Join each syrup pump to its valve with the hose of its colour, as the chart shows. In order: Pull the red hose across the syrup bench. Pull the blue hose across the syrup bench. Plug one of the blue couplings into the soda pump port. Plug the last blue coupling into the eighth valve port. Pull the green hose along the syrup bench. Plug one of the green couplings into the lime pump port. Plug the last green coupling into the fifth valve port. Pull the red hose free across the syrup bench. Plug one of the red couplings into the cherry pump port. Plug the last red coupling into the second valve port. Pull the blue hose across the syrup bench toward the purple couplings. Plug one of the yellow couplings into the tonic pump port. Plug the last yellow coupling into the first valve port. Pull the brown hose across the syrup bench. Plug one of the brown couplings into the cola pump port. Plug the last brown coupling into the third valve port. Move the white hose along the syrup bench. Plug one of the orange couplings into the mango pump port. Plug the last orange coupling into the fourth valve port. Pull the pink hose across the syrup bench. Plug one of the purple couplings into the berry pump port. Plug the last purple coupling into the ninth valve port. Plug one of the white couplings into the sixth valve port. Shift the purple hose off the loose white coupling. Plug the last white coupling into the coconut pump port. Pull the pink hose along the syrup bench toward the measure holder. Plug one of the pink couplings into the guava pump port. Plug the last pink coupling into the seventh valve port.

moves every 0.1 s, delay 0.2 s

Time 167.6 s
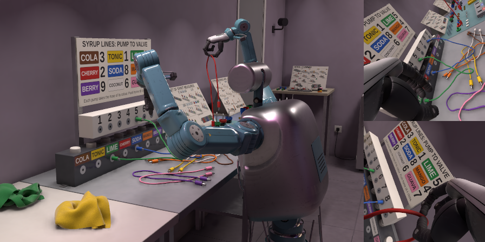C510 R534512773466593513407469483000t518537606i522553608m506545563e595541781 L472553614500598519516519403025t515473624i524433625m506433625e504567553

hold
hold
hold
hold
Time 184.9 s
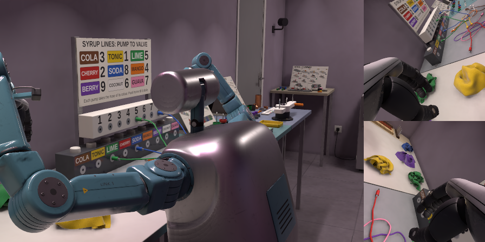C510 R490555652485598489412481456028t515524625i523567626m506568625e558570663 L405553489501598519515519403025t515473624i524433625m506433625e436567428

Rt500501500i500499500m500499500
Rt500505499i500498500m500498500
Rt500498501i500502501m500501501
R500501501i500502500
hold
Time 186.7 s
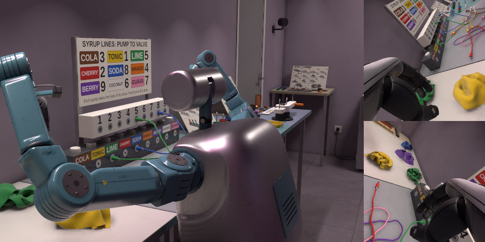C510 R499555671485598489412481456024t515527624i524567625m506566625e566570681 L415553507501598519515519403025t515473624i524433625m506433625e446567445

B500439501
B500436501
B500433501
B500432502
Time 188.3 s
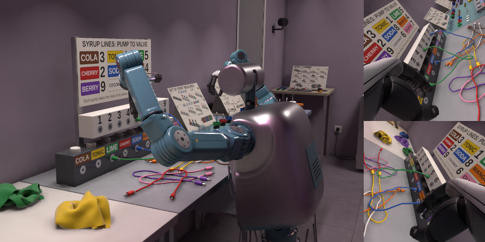C510 R544555762485598488413481455024t515527624i524567625m506566625e611570773 L462553597500598519516519403025t515473624i524433625m506433625e494567535

B500492501
hold
hold
hold
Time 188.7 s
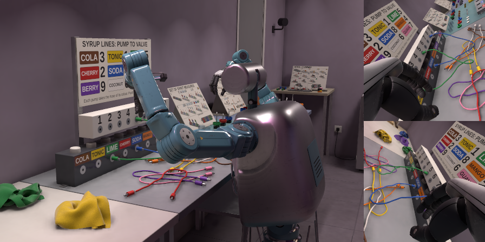C510 R546555766485598488413481454024t515527624i524567625m506566625e613570777 L464553601500598519517519403025t515473624i524433625m506433625e497567539

hold
L500502500500499500500
L497516498499496501500
L495530497498492502500
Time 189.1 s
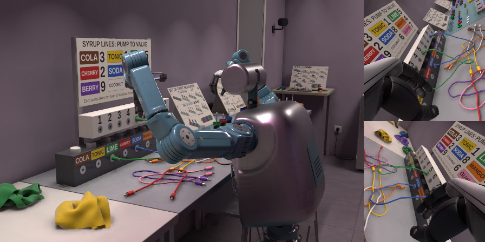C510 R546555766485598489413481454024t515527624i524567625m506566625e613570777 L464553600500598519517519403025t515473624i524433625m506433625e497567539

L494539496496488502500
L494542496496484502500
L494541497495483502500
L494539497495483503500
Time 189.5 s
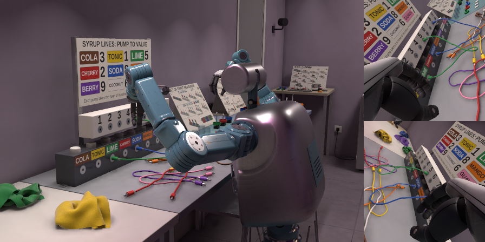C510 R546555766485598489413481454024t515527624i524567625m506566625e613570777 L462569599495599514533515407025t515473624i524433625m506433625e506573531

L494537497495483503500
L494536497495483502500
L493535498495483501500
L493536498495483501500
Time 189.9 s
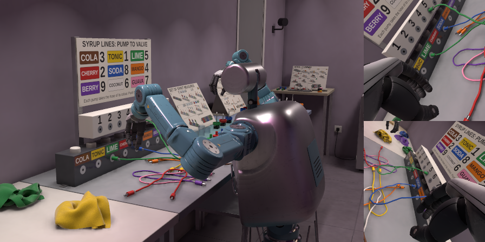C510 R546555766485598489413481454024t515527624i524567625m506566625e613570777 L459585597489599504555509417025t515473624i524433625m506433625e515574526

L494536497494484501500
L494535497494484501500
L495531499496486500500
L497526500497490500500
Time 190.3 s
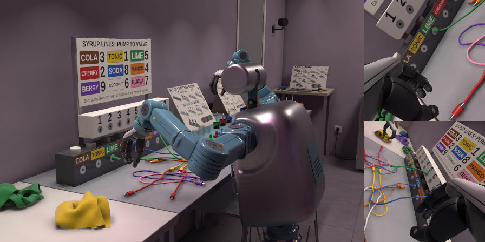C510 R546555766485598489413481454024t515527624i524567625m506566625e613570777 L456600596488599493574504432025t515473624i524433625m506433625e518574525

L498515500498495500500
hold
hold
hold
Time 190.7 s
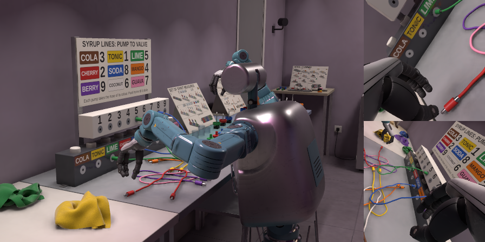C510 R546555766485598489413481454024t515527624i524567625m506566625e613570777 L455607595489599489580502440025t515473624i524433625m506433625e517574526

hold
L500500499
Le499504500
L500500499
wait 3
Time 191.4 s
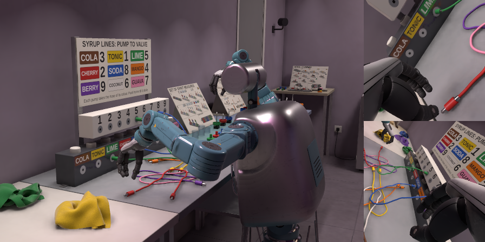C510 R546555766485598489413481454024t515527624i524567625m506566625e613570777 L455607595489599489580502439025t515473624i524433625m506433625e517575526

L501517502500499500500
L502532505
L503535504
L502529502501500500500
L501521500
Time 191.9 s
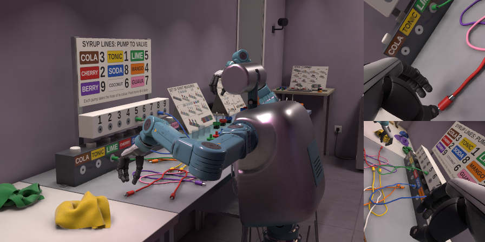C510 R546555766485598489413481454024t515527624i524567625m506566625e613570777 L455616596490599489580502440025t515473624i524433625m506433625e518575525

L500512500
L500505500
L500502500
hold
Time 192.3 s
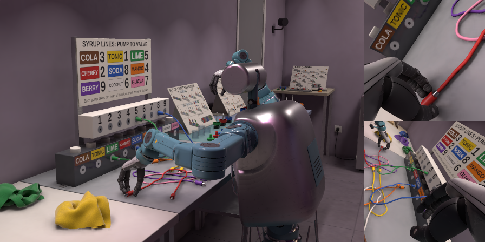C510 R546555766485598489413481454024t515527624i524567625m506566625e613570777 L456623597490599490580502440025t515473624i524434625m506433625e519575525

hold
Lt500495500i500504500m500504500
hold
Lt500494500i500504500m500504500
Lt500495500i500505500m500505500
Lt500496500i500505500
